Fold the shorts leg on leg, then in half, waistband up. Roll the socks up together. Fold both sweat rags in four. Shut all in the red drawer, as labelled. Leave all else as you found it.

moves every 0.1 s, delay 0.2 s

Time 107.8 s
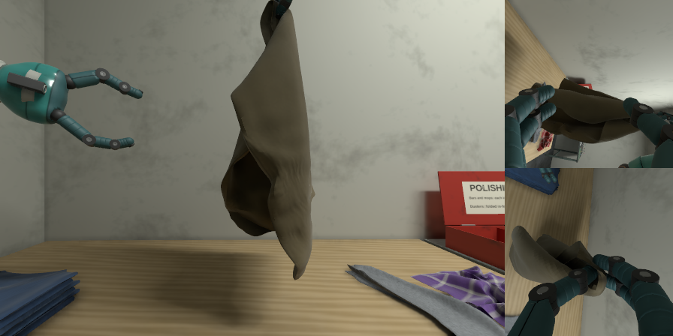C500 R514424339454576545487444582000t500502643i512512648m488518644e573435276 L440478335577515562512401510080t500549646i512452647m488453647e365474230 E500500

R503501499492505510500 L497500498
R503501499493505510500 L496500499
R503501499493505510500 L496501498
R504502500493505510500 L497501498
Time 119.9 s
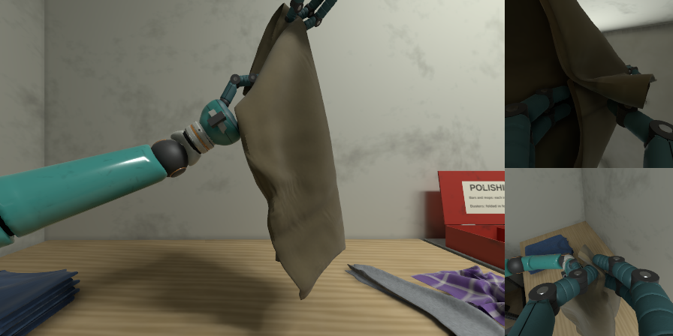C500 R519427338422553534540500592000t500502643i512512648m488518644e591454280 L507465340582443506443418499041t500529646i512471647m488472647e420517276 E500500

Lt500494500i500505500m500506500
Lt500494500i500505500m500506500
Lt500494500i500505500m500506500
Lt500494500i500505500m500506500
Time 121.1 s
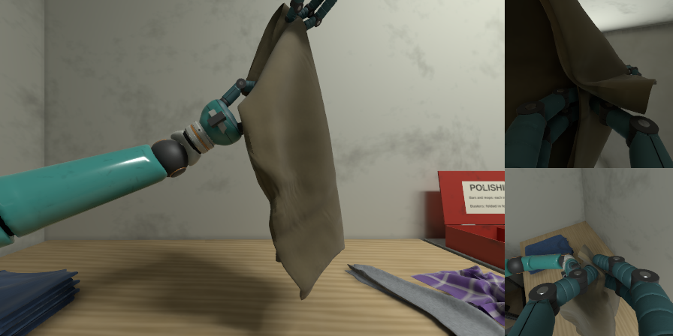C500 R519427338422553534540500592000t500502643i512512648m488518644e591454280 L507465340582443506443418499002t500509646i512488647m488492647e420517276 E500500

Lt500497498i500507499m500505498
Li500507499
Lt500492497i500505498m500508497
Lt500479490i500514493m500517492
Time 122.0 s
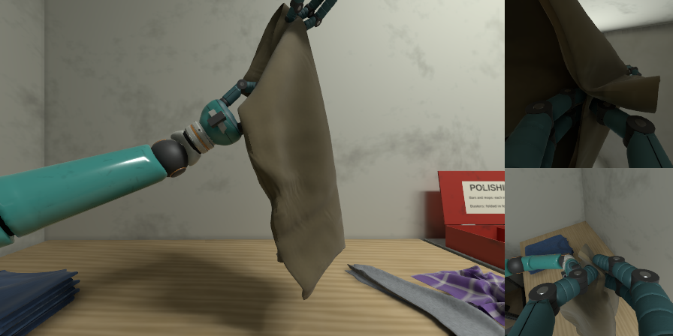C500 R519427338422553534540500592000t500502643i512512648m488518644e591454280 L507465340582443506443418499000t500506646i512495647m488494648e420517276 E500500

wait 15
L498500499502498501500
L496499498506496503500
L493499498509495505500
L492498497512494507500
L491498496513493508500
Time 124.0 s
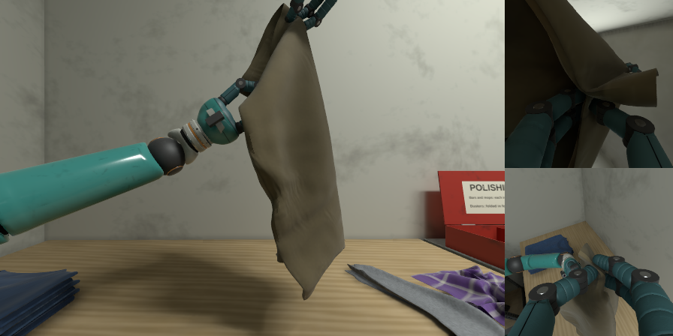C500 R519427338422553534540500592000t500502643i512512648m488518644e591454280 L506464339583445506446416492000t500506646i512495647m488494648e418517275 E500500

L491497496513492508500
L491497497513492507500e484489498
L492496497513493507500
L492496497513493508500
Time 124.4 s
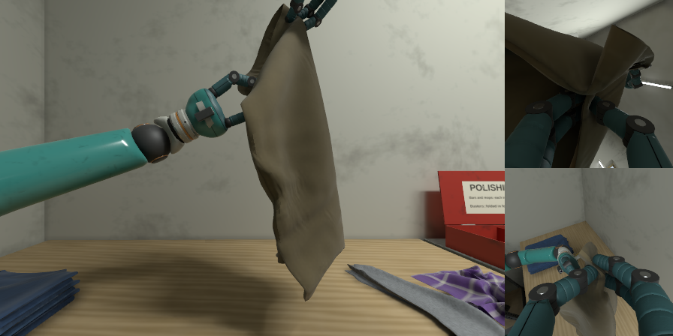C500 R519427338422553534540500592000t500502643i512512648m488518644e591454280 L502463338589454506458414471000t500506646i512495647m488495648e412514275 E500500

L491496497513493508500
L491495497513493507500
L491494497513493507500
L492494497513492508500
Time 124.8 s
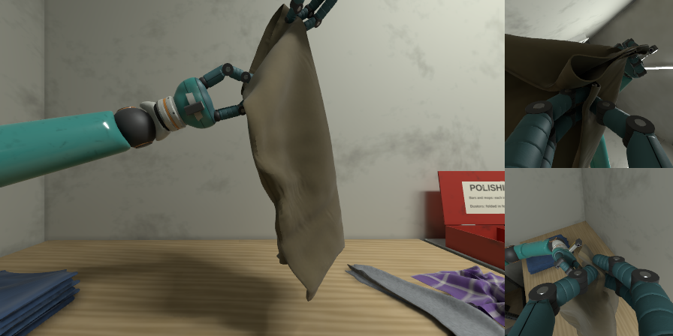C500 R519427338422553534540500592000t500502643i512512648m488518644e591454280 L499462337593464508472418450000t500506646i512495647m488495648e406509274 E500500

L492494497513492508500
L492494497513493508500
L492493497513493507500t500468478
L492493498513493507500
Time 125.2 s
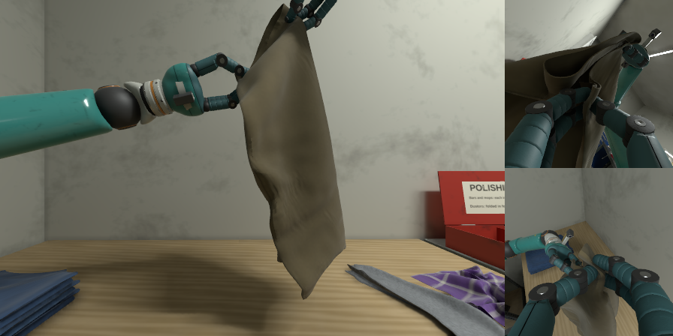C500 R519427338422552534540500592000t500502643i512512648m488518644e591454280 L495459335596474514490428431000t500506646i512495647m488495648e399502271 E500500

L492492498513493508500
L491492498514493508500
L492492497513493508500
L492491498512495510500
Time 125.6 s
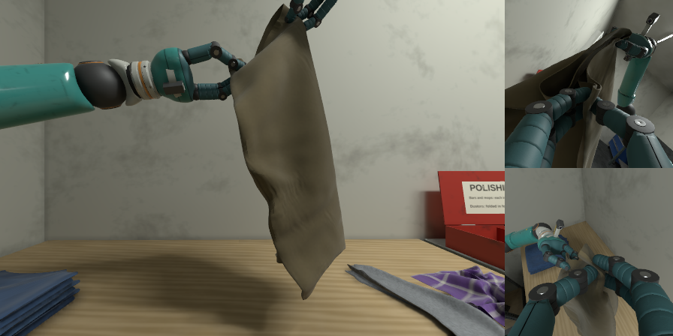C500 R519427338422552534540500592000t500502643i512512648m488518644e591454280 L492456335596481519504441419000t500506646i512495647m488495648e395498270 E500500

L492489498510497512500
L492487499509497513500
L492485499510498514500
L492483498510498514500e495465496
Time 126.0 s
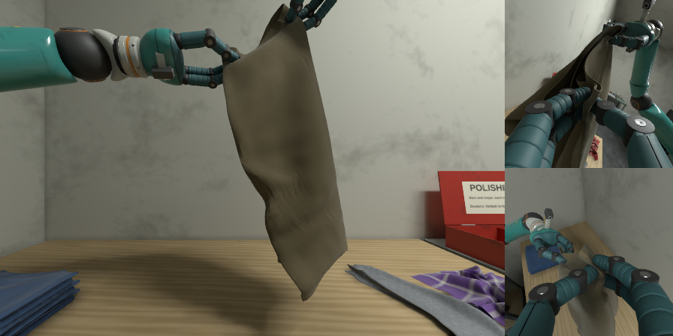C500 R519427338422552534540500592000t500502643i512512648m488518644e591454280 L489452334597493523518457411000t500506646i512495646m488495648e390490268 E500500

L492481498509498514500
L492478499509498514500
L492477499510498514500
L493476499510497514500
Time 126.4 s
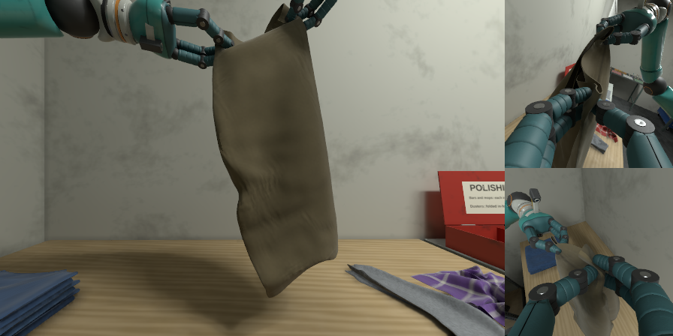C500 R519427338422552534540500592000t500502643i512512648m488518644e591454280 L486445333596510526528475407000t500506646i512495646m488495648e388475266 E500500

L493476498509497513500
L493474498509498513500
L493475499509498513500
L494479499508498511500
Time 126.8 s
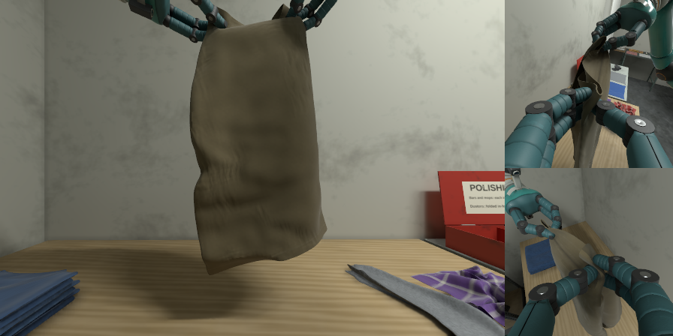C500 R519427338422552534540500592000t500502643i512512648m488518644e591454280 L483435333591525532534494406000t500506646i512495646m488495648e390463265 E500500

Rm500485494 L495485499506498508500
L497492499503499505500
hold
Ri500469484 L498500500500500500500
